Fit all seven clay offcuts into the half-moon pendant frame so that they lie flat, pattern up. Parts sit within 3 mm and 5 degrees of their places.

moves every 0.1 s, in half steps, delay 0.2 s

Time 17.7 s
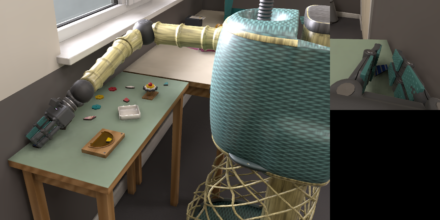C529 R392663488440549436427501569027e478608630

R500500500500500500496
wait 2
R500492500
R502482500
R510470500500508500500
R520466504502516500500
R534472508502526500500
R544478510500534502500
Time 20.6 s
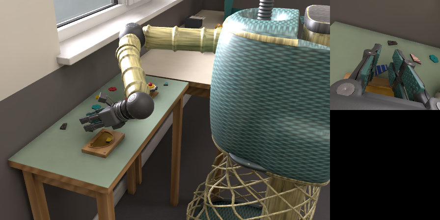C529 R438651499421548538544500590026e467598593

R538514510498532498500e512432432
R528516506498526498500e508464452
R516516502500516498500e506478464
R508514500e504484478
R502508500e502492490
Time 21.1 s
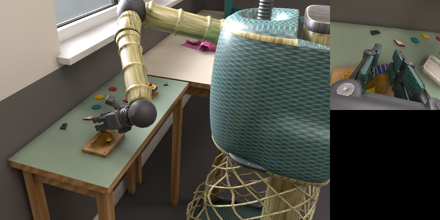C529 R448654501435548559567500574026e469571574

Re502494496
hold
hold
R502504500e502494494
R502508500e504488488
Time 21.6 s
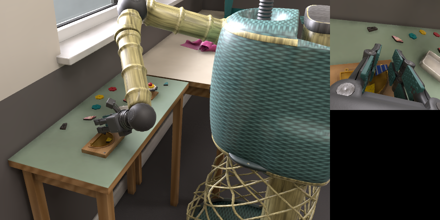C529 R449656501437548561569499572026e470568571

R500512498e506482482
R500514498498502498500e506484484
R500510502
R498504504500500500500
R498500504
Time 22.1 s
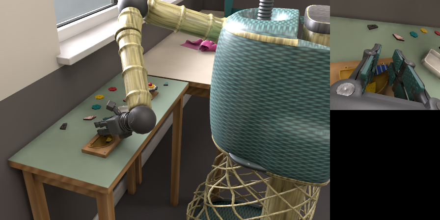C529 R449658501438549561570499572026e471565567

R500500502500500500510
R500500500500500500505
hold
hold
hold
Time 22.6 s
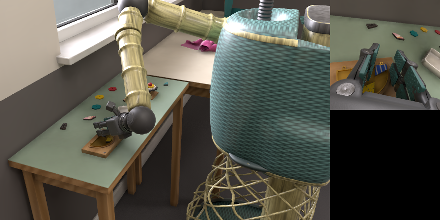C529 R449659502438549561570499572032e471565567

hold
R500492500
R500484502500500500513
R502472514498496500500
R504462532498492498500e520438534
R508462564498484496500e534410556
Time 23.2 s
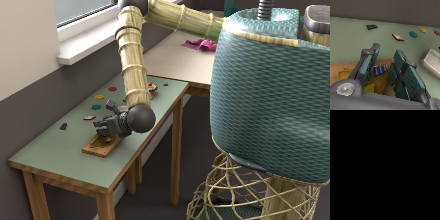C529 R449657502438549561570499572032e472564568

R512472588496478494500e534424598
R512486602494474494500e532448626
R510496606494474492500
R512500606496474492500
R512500604496474492500
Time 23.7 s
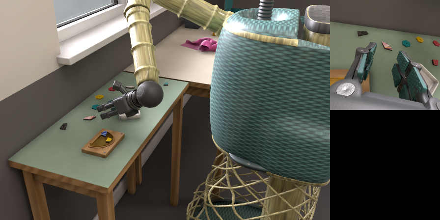C529 R451649521430553548557500582045e479547589

R512500606496474492500
R508500606496474492500
R494500602498474492500
R480500600498474492500e600490638
R476500602498474492500
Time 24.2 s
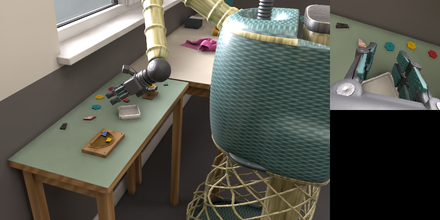C529 R454650550425560527534501594045e495540630

R482500604498474492500
R494498604500476492500
R506500604500476492500
R520500602500476492500
R532502602500476492500
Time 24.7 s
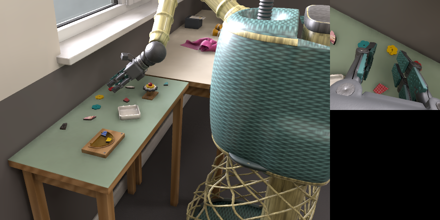C529 R449650578425566507510500600045e526540665

R544510594500476492500
R546518584500476490500e620496538
R532528564502482492500e576494520
R514530544502488496500e534502510
R502526522e508504504
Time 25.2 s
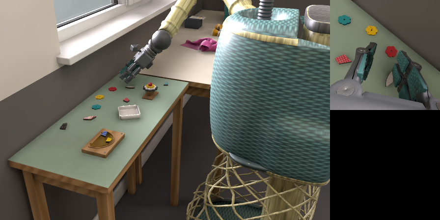C529 R459652605431572489486501599045e564542686

R500516508e496506502
R500506500500500498500e494502500
Re496498498
hold
hold
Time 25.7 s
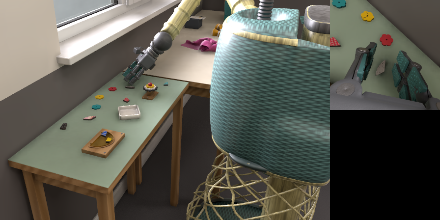C529 R461658611433573485480501598045e568544688

hold
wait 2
R498498498
hold
R500500498
hold
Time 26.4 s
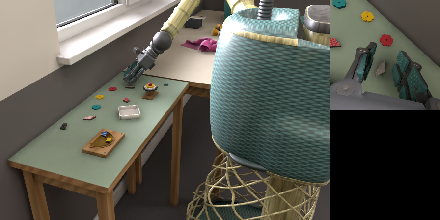C529 R460658611433573485480501598045e568543687

hold
R500514500502500500483
R500528502
R498526502
R500516500
R502508498
